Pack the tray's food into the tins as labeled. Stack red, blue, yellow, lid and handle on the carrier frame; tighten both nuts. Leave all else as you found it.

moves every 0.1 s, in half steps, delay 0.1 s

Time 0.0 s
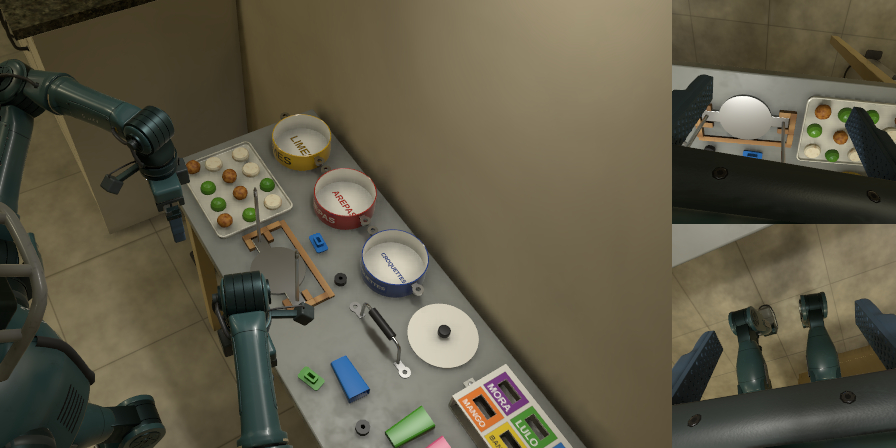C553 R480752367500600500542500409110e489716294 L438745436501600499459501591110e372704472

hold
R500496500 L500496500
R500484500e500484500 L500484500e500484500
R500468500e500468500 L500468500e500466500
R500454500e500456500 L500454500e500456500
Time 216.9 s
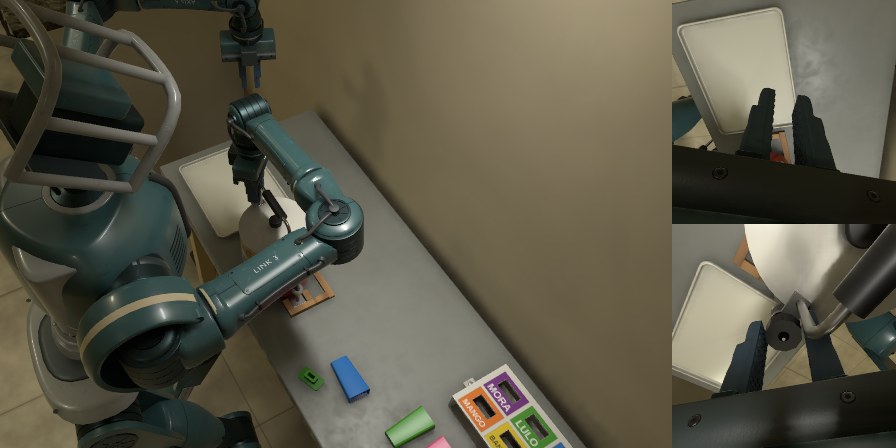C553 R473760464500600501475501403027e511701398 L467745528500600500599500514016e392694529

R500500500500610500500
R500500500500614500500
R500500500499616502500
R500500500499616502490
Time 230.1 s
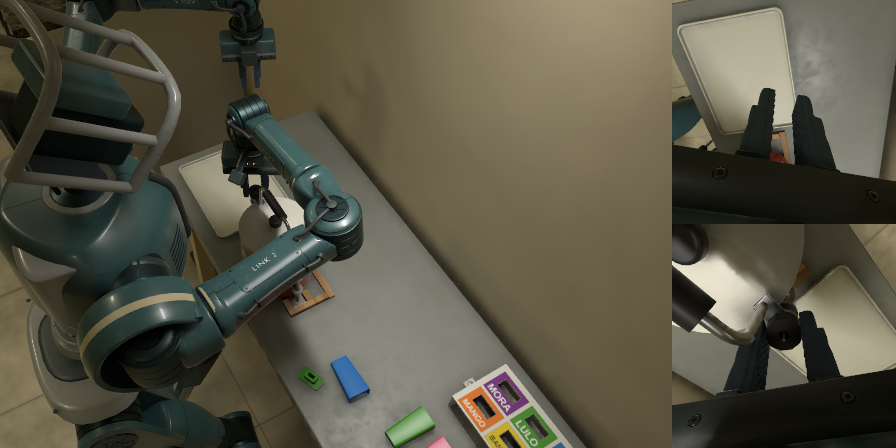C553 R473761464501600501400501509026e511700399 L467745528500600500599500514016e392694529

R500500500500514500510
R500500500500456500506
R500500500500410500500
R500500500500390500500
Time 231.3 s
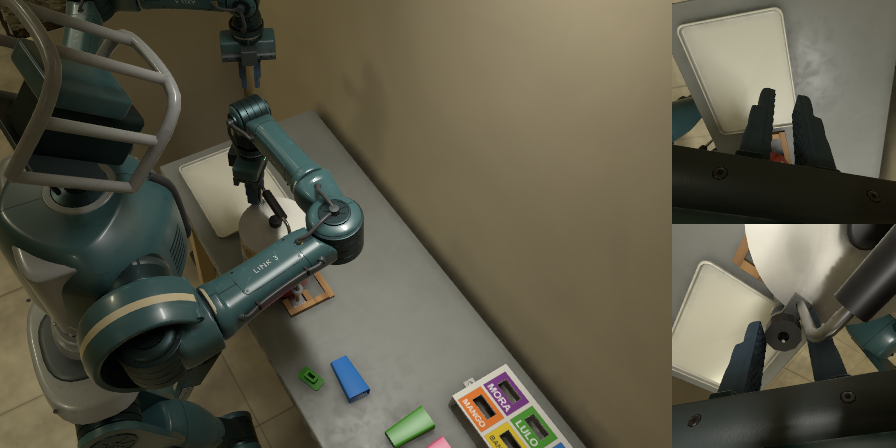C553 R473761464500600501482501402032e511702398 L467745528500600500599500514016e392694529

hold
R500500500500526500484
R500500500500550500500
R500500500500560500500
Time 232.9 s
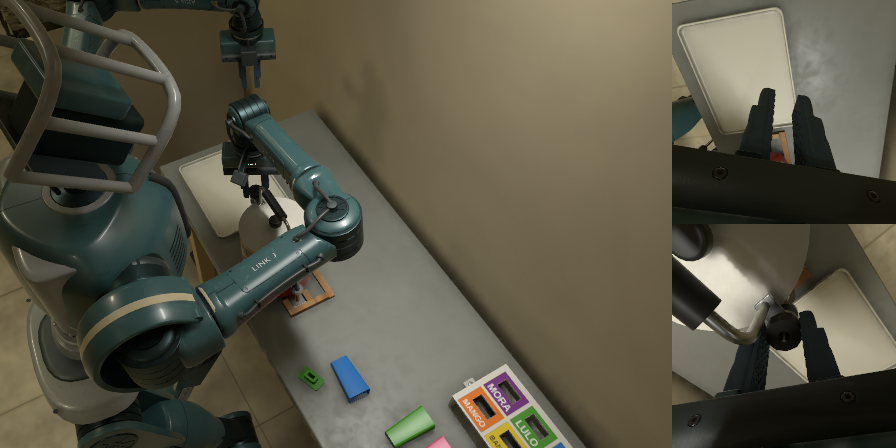C553 R473761464501600501400501499026e511700399 L467745528500600500599500514016e392694529

R500500500500554500500
R500500500502532501500
R500500500502502501510
R500500500500452500506
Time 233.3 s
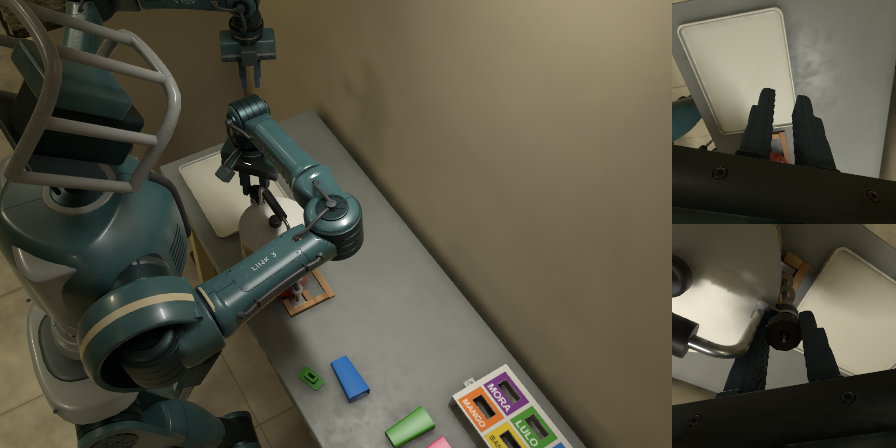C553 R473761464501600501404500528026e511700399 L467745528500600500599500514016e392694529

R500500500500410500500
R500500500500390500500
R500500500500386500500
R500500500500386500500
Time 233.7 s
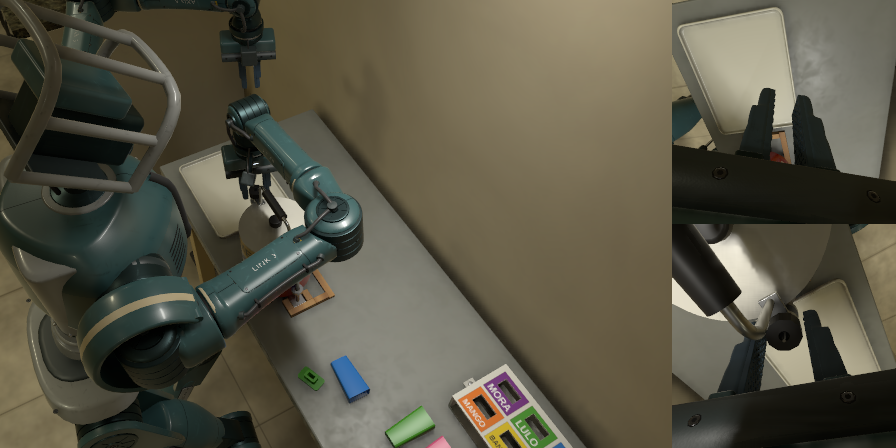C553 R473761464501600501406501465032e511700398 L467745528500600500599500514016e392694529

R500500500500384500500
R500500500500384500500
R500500500500394500500
R500500500500434500500
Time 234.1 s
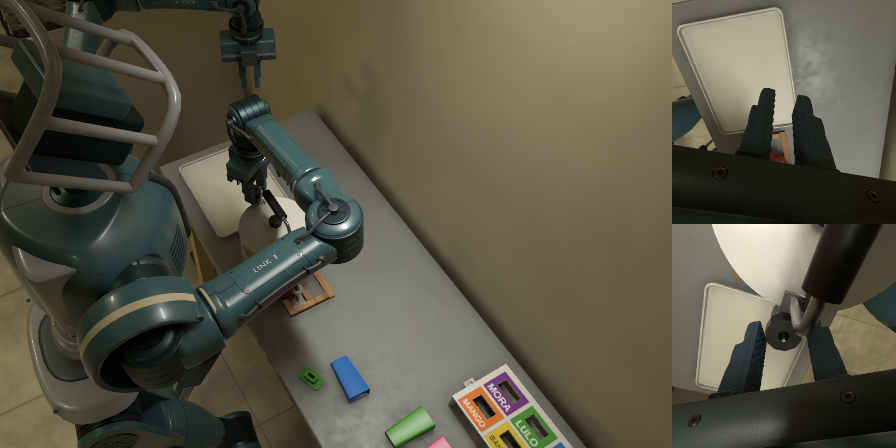C553 R473761464500600501462501407032e511701398 L467745528500600500599500514016e392694529

R500500500500482500483
R500500500500522500500
R500500500500546500500
R500500500500556500500
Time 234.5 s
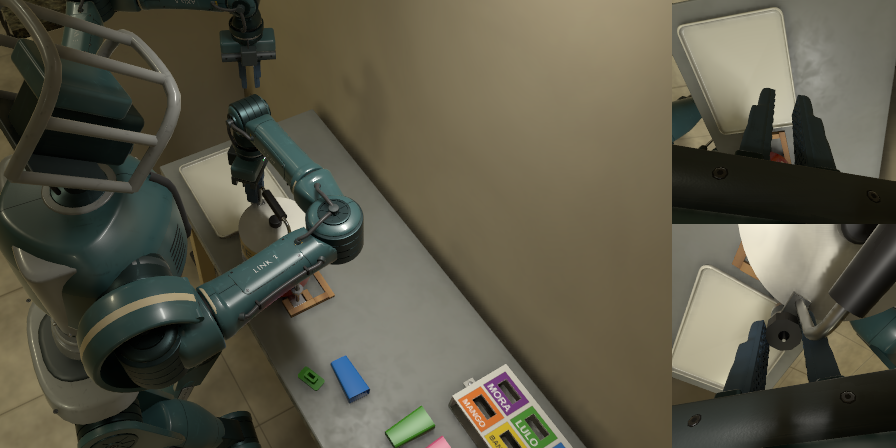C553 R473761464500600501470501405026e511702398 L467745528500600500599500514016e392694529

R500500500499558502500
R500500500499558502500
R500500500500556500500
R500500500500544500500
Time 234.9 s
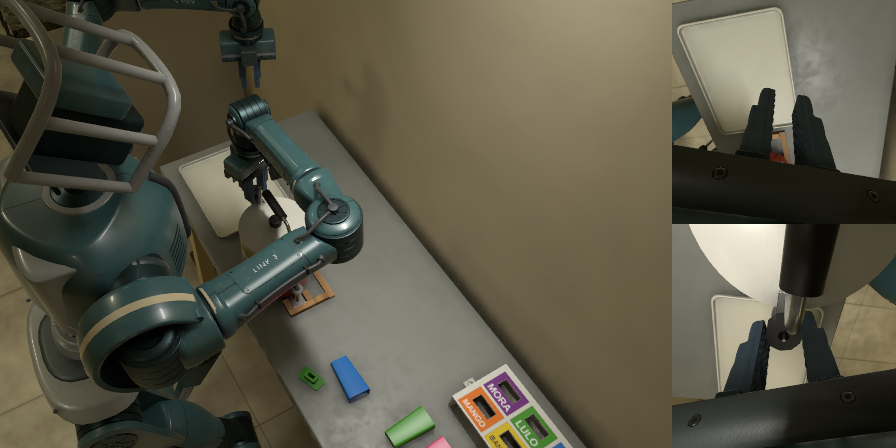C553 R473761464500600501434501425026e511701398 L467745528500600500599500514016e392694529

R500500500500528500500
R500500500500522500500
R500500500500522500500
R500500500500522500500
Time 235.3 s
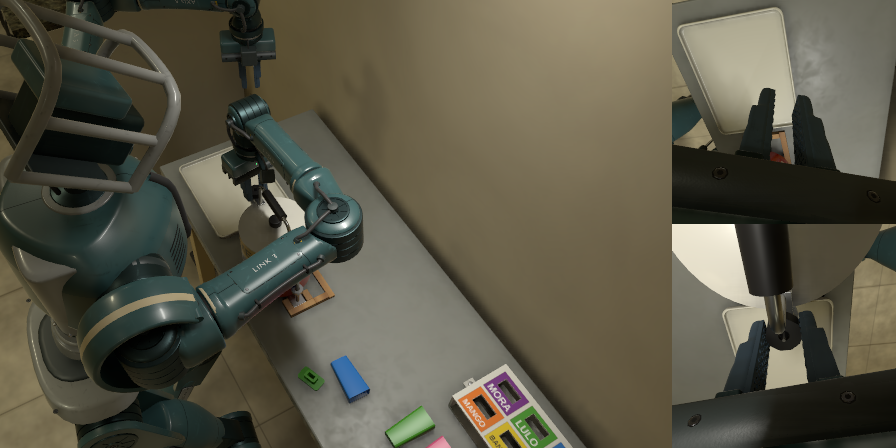C553 R473761464500600501420501440026e511701398 L467745528500600500599500514016e392694529

R500500500500494500500
hold
hold
hold
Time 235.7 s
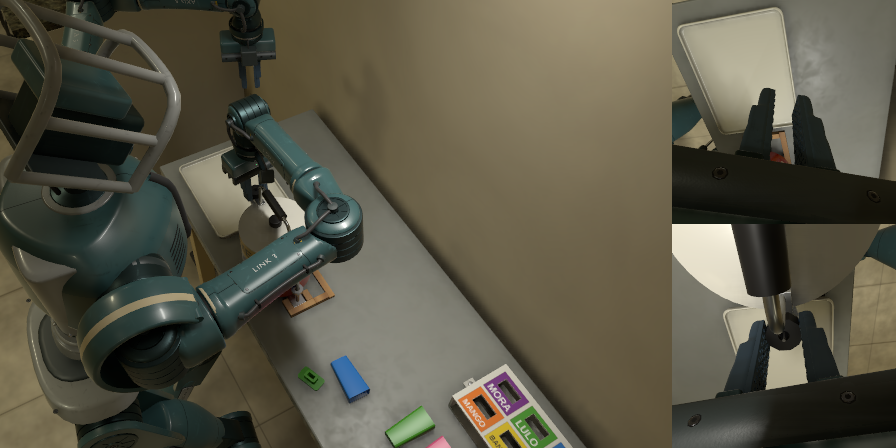C553 R473761464500600501421501439025e511701398 L467745528500600500599500514016e392694529

hold
R500500500500508500500
R500500500500516500500
R500500500500520500500
R500500500500520500500
R500500500500514500500
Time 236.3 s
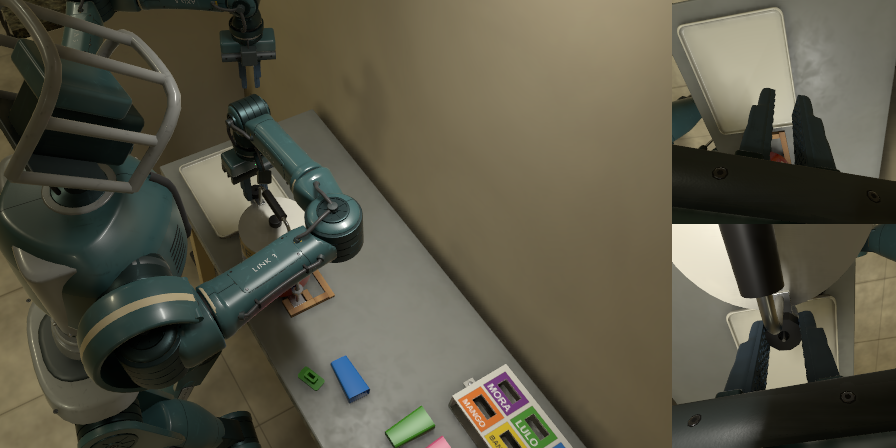C553 R473761464501600501416501445025e511701398 L467745528500600500599500514016e392694529

R500500500500508500500
hold
hold
R500500500500504500510
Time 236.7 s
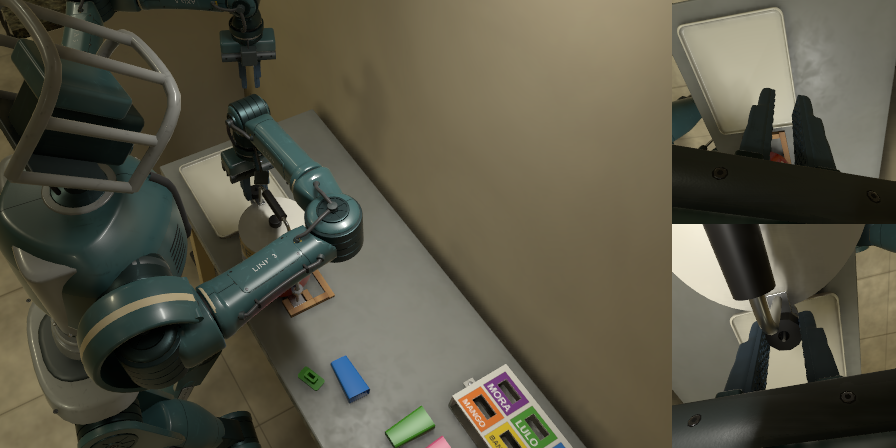C553 R473761464501600501414501450025e511701398 L467745528500600500599500514016e392694529

R500500500500502500509
hold
hold
R500490500
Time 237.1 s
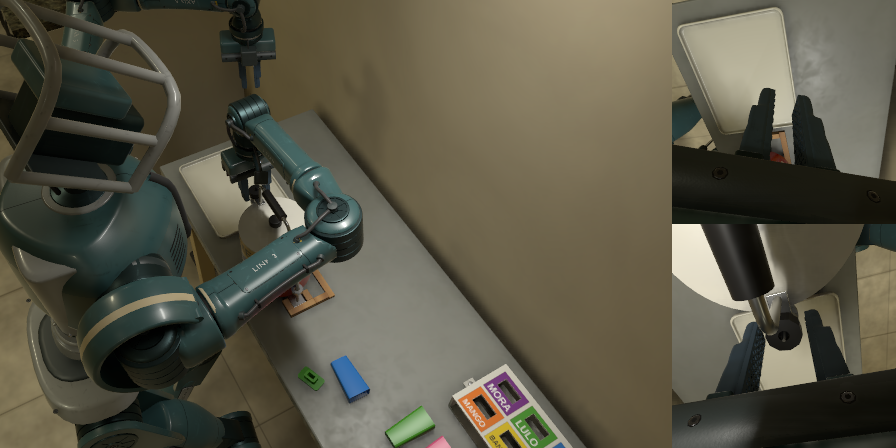C553 R473761464501600501413501450034e511701398 L467745528500600500599500514016e392694529

R500472500
R500446500
R501418498
R506410489500492500500
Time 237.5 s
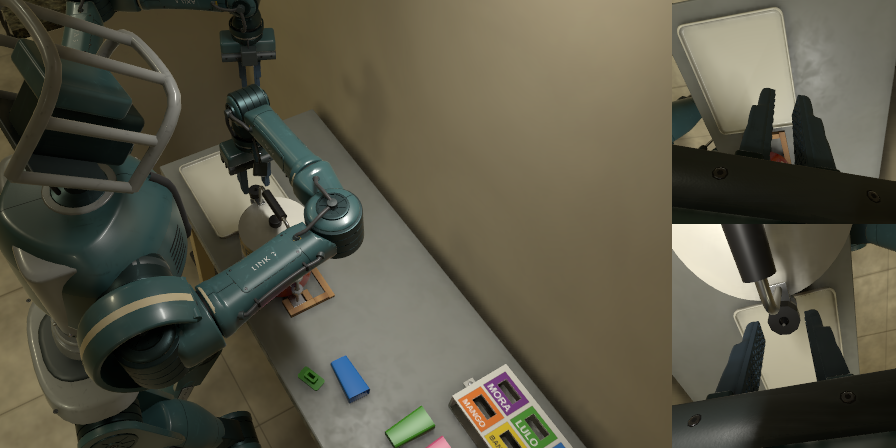C553 R473753464501600501413501451034e511698398 L467745528500600500599500514016e392694529

R515424474500474500500
R531450448500456500500
R550478420500444500500
R561496401497436500500
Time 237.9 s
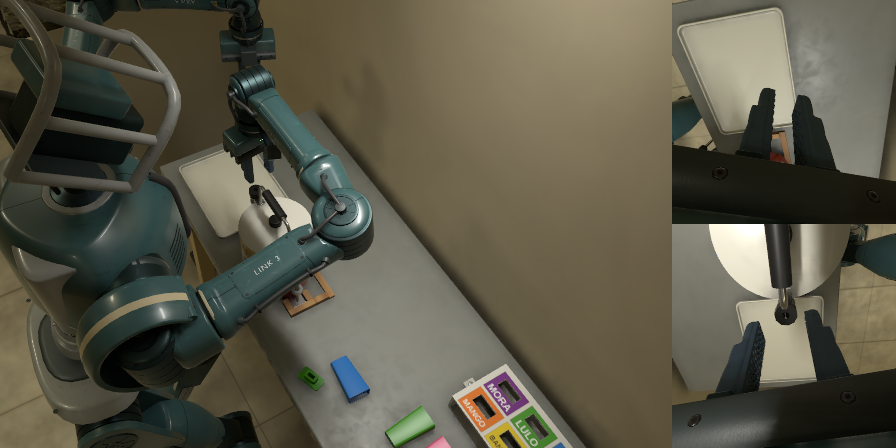C553 R478739456501600502426502433034e514690392 L467745528500600500599500514016e392694529

R564502393497434500500
R559506397498436499500
R555516406500440500500
R543530429499454502500
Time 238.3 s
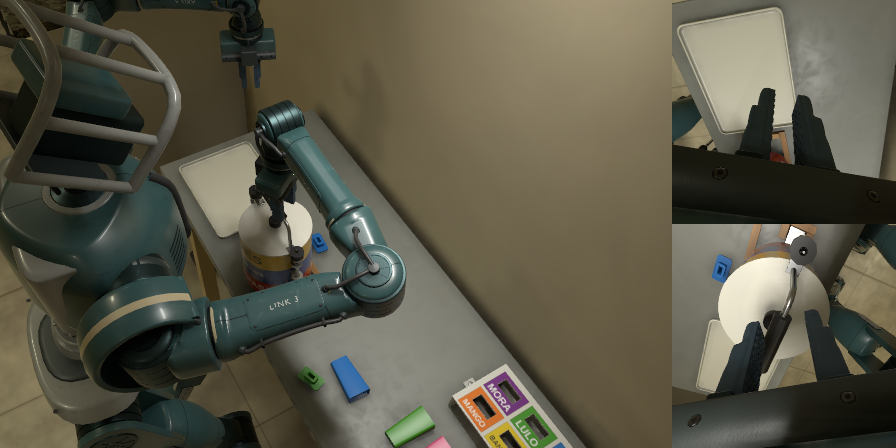C553 R491739434501600501465502406034e525694371 L467745528500600500599500514016e392694529

R525546459497474500500
R510550483498488499500
R502542494
R500526497
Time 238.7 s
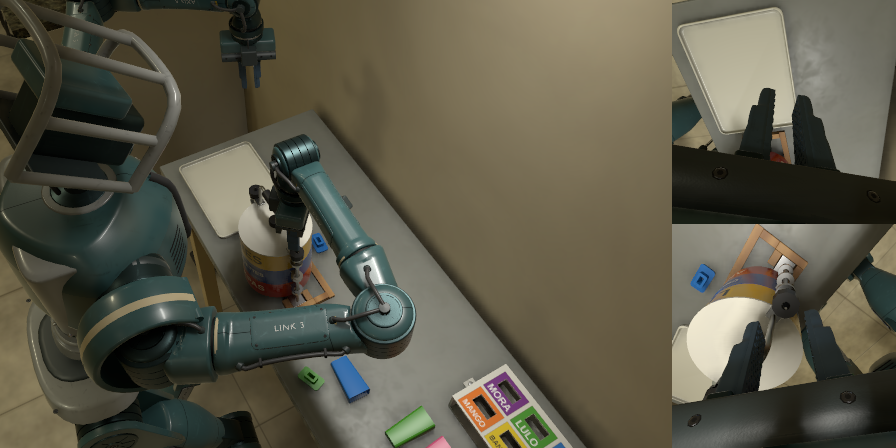C553 R495748427500600501482501402034e528700359 L467745528500600500599500514016e392694529

R500512500
hold
hold
hold
R500514500
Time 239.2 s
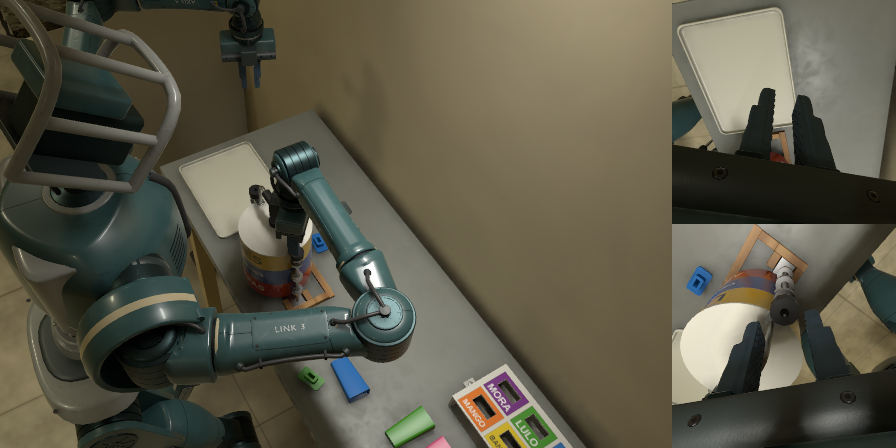C553 R495751426501600501482501402034e528702358 L467745528500600500599500514016e392694529

R501528498
R500534497
R500532500
R500528500
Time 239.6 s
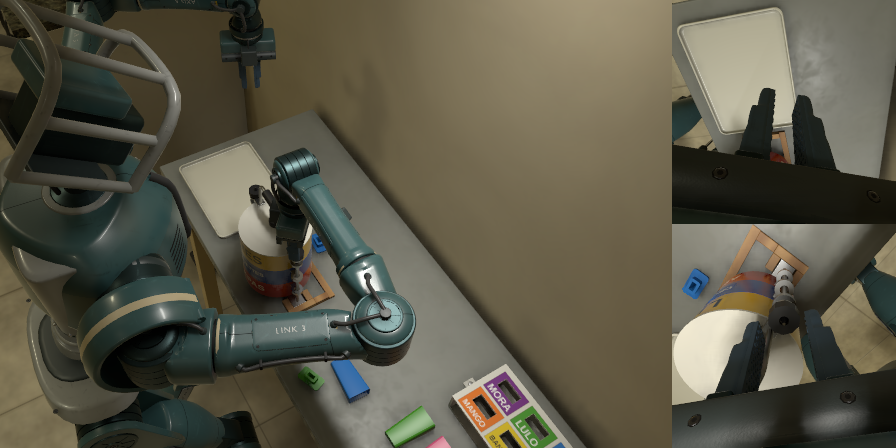C553 R496755426501600501482501402034e528704358 L467745528500600500599500514016e392694529

R500520500
R500514500
R500510500
hold
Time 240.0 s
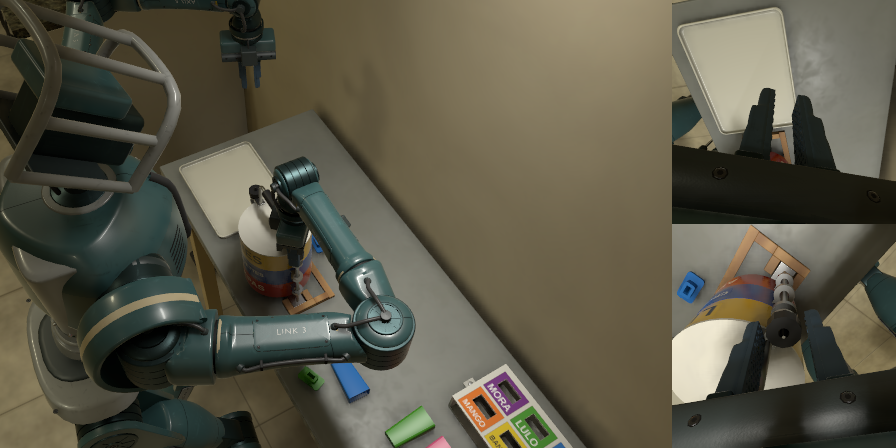C553 R495760426500600501482501402034e528707358 L467745528500600500599500514016e392694529

hold
hold
R500500500500546500481
R500500500500592500500
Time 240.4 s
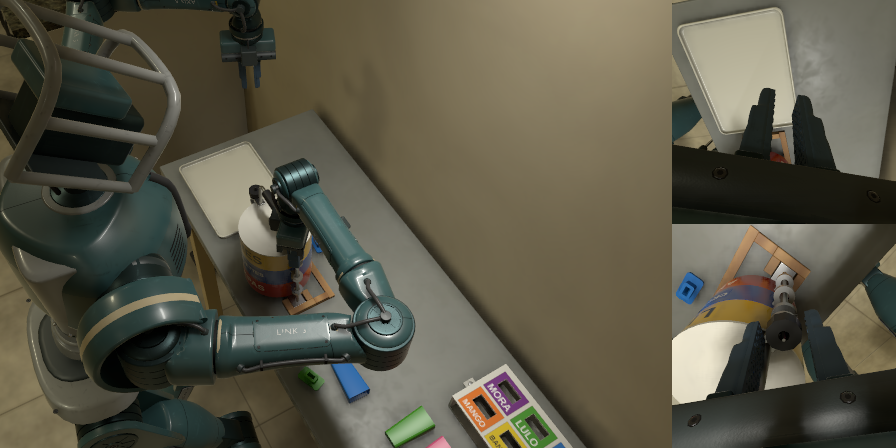C553 R495760426501600501479501402033e528707358 L467745528500600500599500514016e392694529

R500500500500614500500
R500500500500614500500
R500500500500614500500e501496498
R500500500502616501500
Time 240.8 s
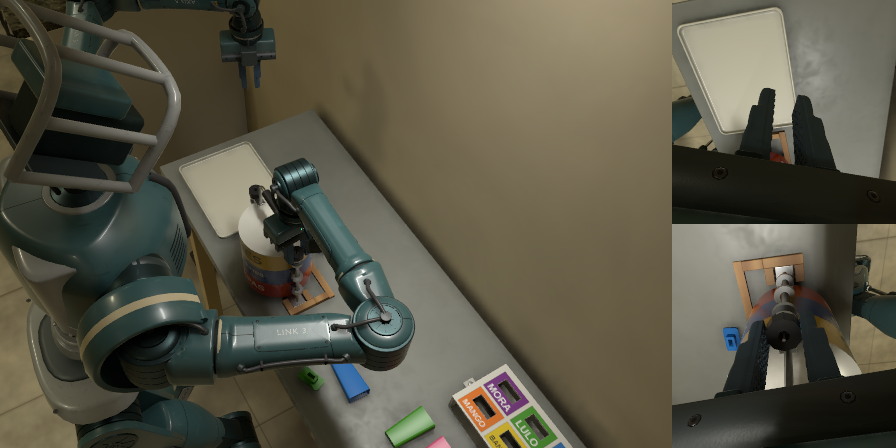C553 R495760426501600501415501448026e528708358 L467745528500600500599500514016e392694529

R500500500502616501500
R500500500502608501500
R500500500502570501500
hold
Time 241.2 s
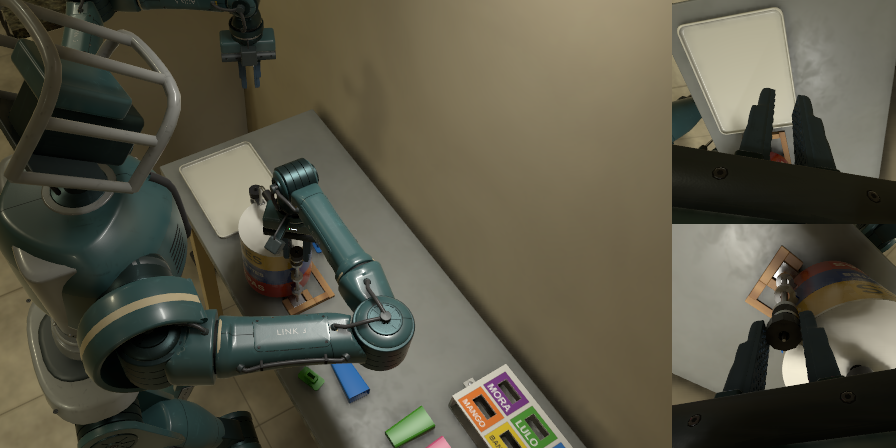C553 R495760426501600501403501523026e528708358 L467745528500600500599500514016e392694529

hold
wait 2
R500500500499494502510
R500500500499454502506
R500500500500412500500
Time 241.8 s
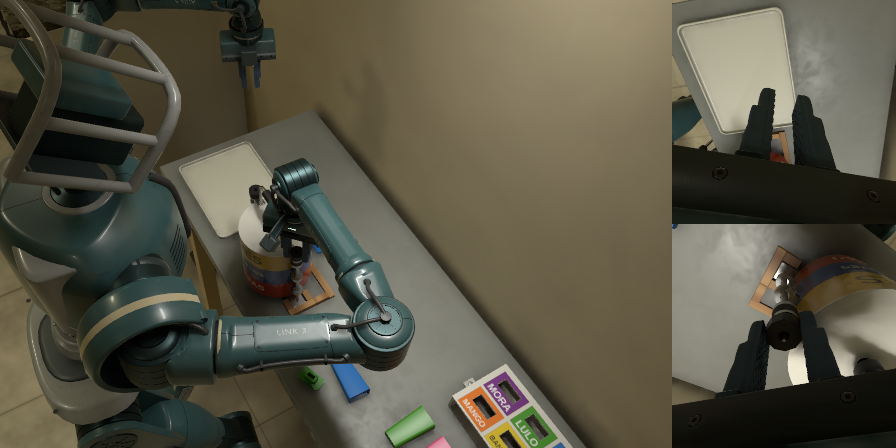C553 R495760426501600500403500526028e528708358 L467745528500600500599500514016e392694529

R500500500502390501500
R500500500502386501500
R500500500500384500500e500494500
R500500500500384500500
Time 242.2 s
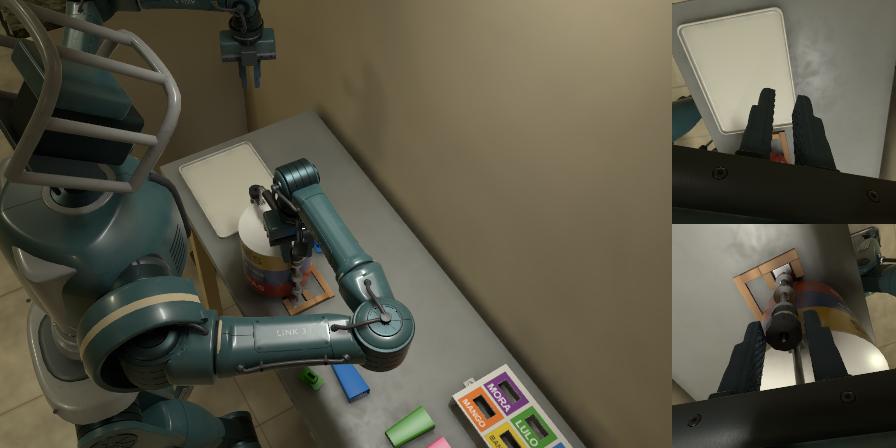C553 R495760426500600501410500456032e528708358 L467745528500600500599500514016e392694529

R500500500500386500500
R500502500500394500500
R500500500500434500500
R500500500500480500483
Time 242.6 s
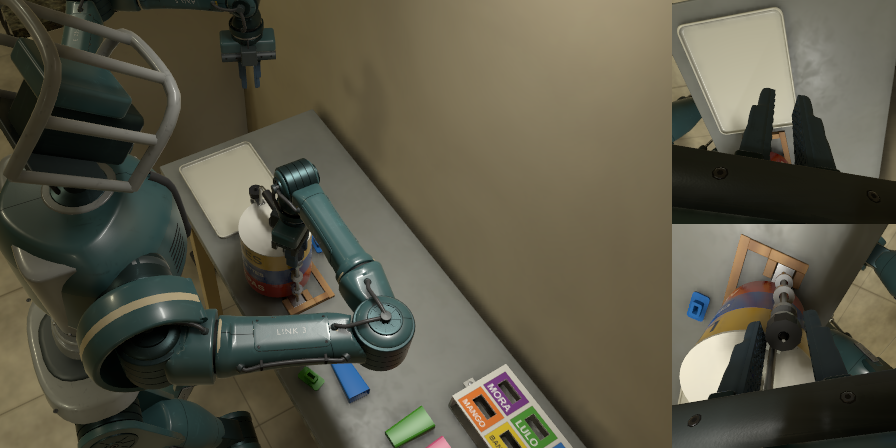C553 R495761426500600501470501405032e528707358 L467745528500600500599500514016e392694529

R500500500500522500500
R500500500500546500500
R500500500500556500500
R500500500500558500500
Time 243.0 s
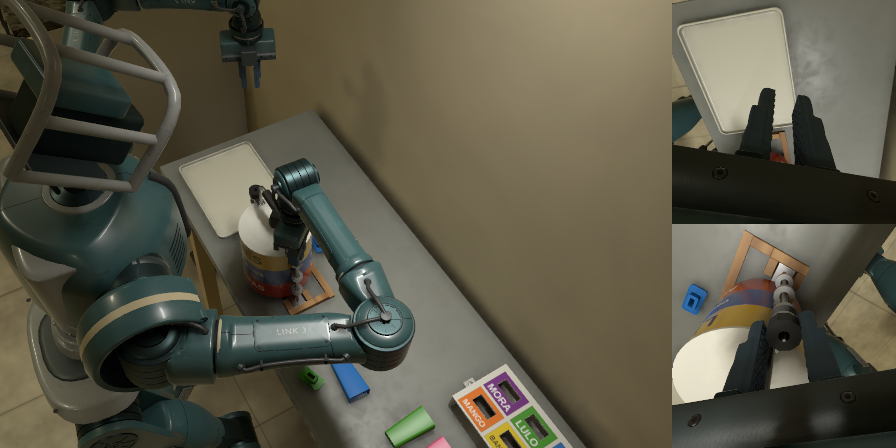C553 R495761426500600501465501406026e528708358 L467745528500600500599500514016e392694529

R500500500500558500500
R500500500500556500500
R500500500500542500500
R500500500500528500500e501490498
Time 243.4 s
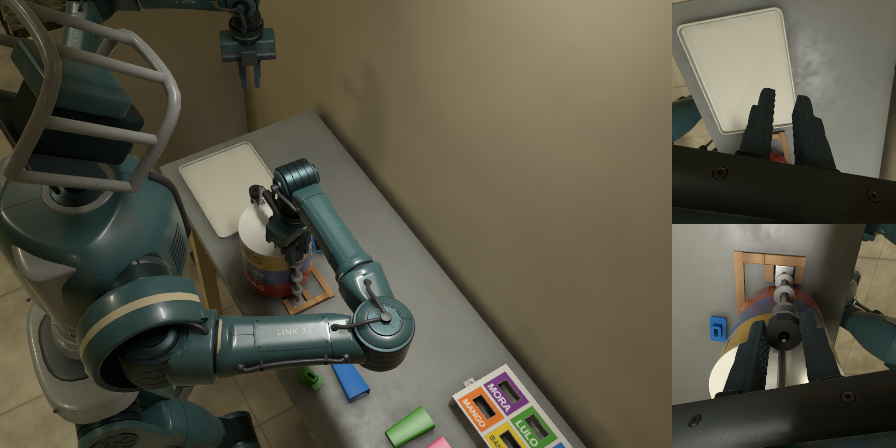C553 R495761426500600501430501428026e528708358 L467745528500600500599500514016e392694529

R500500500500522500500
R500500500500520500500
R500500500500520500500
R500500500500522500500
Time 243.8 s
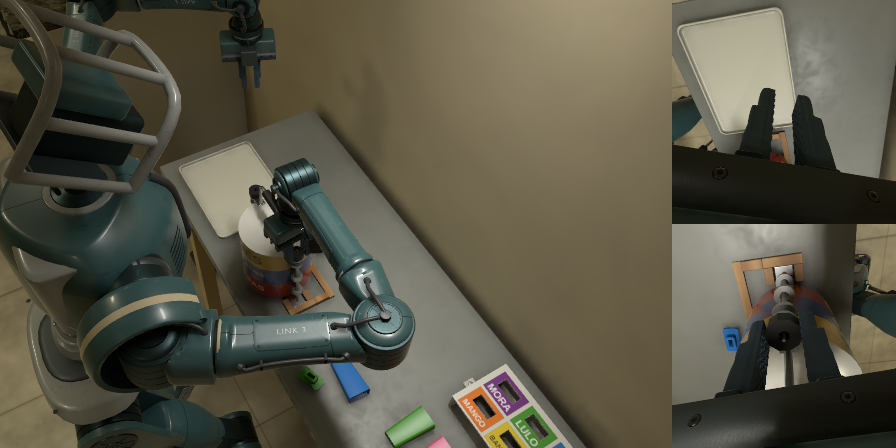C553 R495761426500600501419501441026e528707358 L467745528500600500599500514016e392695529

R500500500500536500500
R500500500500550500500
R500500500500558500500
R500500500500556500500
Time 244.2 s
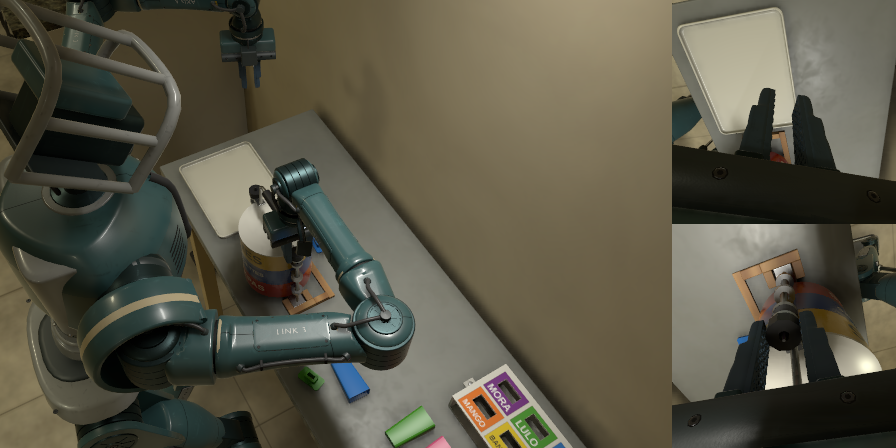C553 R495761426500600501407501463026e528707358 L467745528500600500599500514016e392695529

R500500500500544500500
R500500500500530500500
R500500500500522500500
R500500500500520500500
